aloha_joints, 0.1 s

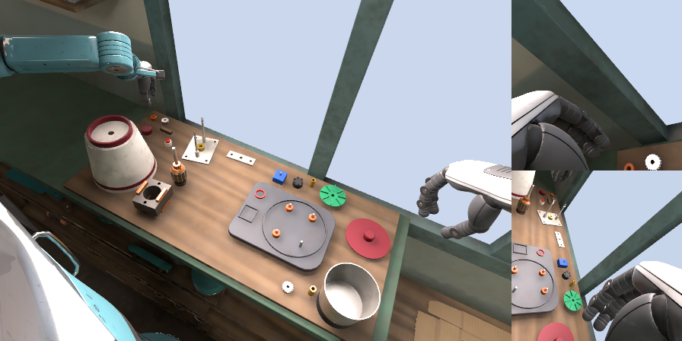R joints 116 64 -98 88 119 -68 -36, 525 -320 295, 0 0 -100, 55 84 0, 23, tips 15 28 124, 24 65 125, 6 66 125. L joints 73 63 -73 103 39 -83 86, 545 414 124, 3 2 -100, -72 -70 -4, 27, tips 15 -26 125, 24 -68 125, 7 -68 125. Torso joints 296. Base. Camera 165 -236 657, 53 37 -76, 63 -78 7
[1.266, 1.101, -1.267, 1.794, 0.677, -1.448, 1.501, 0.28, 0.015, -0.026, 0.125, 0.024, -0.068, 0.125, 0.007, -0.068, 0.125, 2.032, 1.124, -1.708, 1.534, 2.071, -1.190, -0.623, 0.24, 0.015, 0.028, 0.124, 0.024, 0.065, 0.125, 0.006, 0.066, 0.125, 0.296, 0.000, 0.000, 0.000]

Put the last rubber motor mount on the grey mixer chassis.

[1.220, 1.091, -1.297, 1.686, 0.637, -1.408, 1.581, 0.28, 0.015, -0.026, 0.125, 0.024, -0.068, 0.125, 0.007, -0.068, 0.125, 2.032, 1.123, -1.708, 1.533, 2.071, -1.191, -0.623, 0.24, 0.014, 0.028, 0.124, 0.024, 0.065, 0.125, 0.006, 0.066, 0.125, 0.296, 0.000, 0.000, 0.000]
